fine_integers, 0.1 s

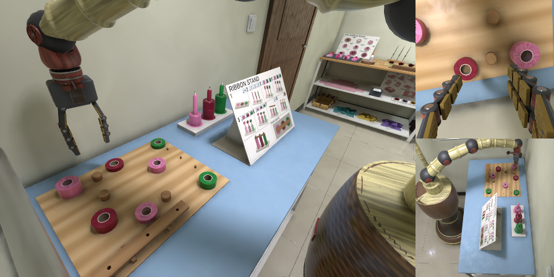R 819 209 922, 0 0 -100, 26 97 -1, 70. Base. Camera 288 416 1262, 44 -70 -55, -83 -56 5
81880,20855,92215,-4078,-31115,80,7000,0,0,0

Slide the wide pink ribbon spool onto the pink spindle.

82415,26164,90786,-4066,-31147,-24,6998,-7,-6,-1
